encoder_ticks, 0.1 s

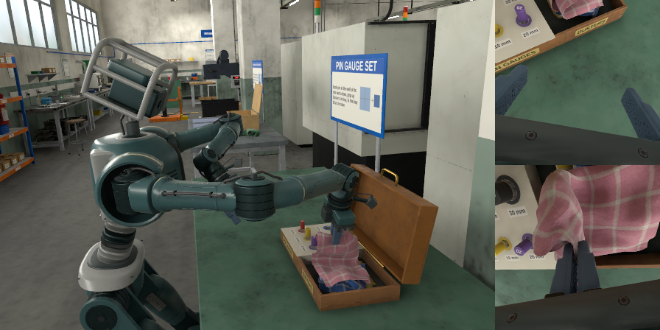R joints 93 33 -98 68 -72 77 -149, 577 -172 132, 0 26 -96, 2 -96 -26, 4. L joints 102 19 -99 137 -130 74 -92, 342 -47 188, 54 -41 -74, -63 -78 -2, 110. Torso joints 367. Base. Camera 210 -1147 634, 12 96 -26, 99 -14 -5
3109,2424,936,2823,1225,2924,358,4,3203,2265,923,3603,573,2891,998,110,367,0,0,2048

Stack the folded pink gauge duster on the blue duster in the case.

3086,2451,953,2816,1247,2911,317,0,3203,2265,923,3603,573,2892,998,110,367,0,0,2048
